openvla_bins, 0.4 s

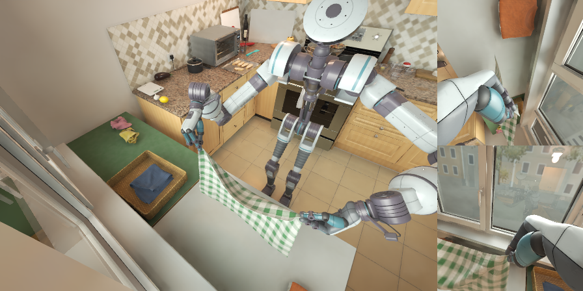R -86 9 865, 25 91 34, -62 42 -67, 0, tips 14 51 153, 26 60 154, 9 56 78. L 300 256 689, -99 -15 8, 5 -72 -69, 0, tips 15 -48 153, 28 -56 152, 9 -56 79. Base. Camera 1859, -4 -70 -71

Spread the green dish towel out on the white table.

112 152 162 134 141 109 0 128 128 128 128 128 128 128 128 128 130 133 119 102 152 121 0 128 128 128 128 128 128 128 128 128 128 128 128
